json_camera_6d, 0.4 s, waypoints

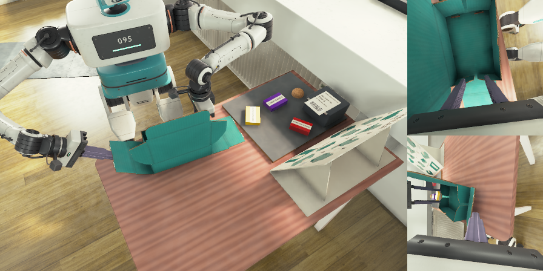R -313 70 966, 72 20 67, -61 65 46, 0. L -5 -26 1010, 4 61 79, -36 -73 58, 57. Base. Camera 1608, -3 -60 -80
{"right": {"position": [-0.313, 0.070, 0.966], "rotation": [0.343, 0.735, -0.585, -0.606, 0.649, 0.460], "gripper": 0.000}, "left": {"position": [-0.005, -0.026, 1.010], "rotation": [-0.931, 0.308, -0.195, -0.363, -0.729, 0.580], "gripper": 0.057}, "base": [0.000, 0.000, 0.000]}

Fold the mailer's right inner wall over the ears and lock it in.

{"right": {"position": [-0.283, 0.046, 0.952], "rotation": [0.356, 0.730, -0.584, -0.763, 0.588, 0.270], "gripper": 0.020}, "left": {"position": [-0.004, -0.017, 1.026], "rotation": [-0.934, 0.301, -0.190, -0.355, -0.743, 0.568], "gripper": 0.060}, "base": [-0.001, 0.000, 0.000]}
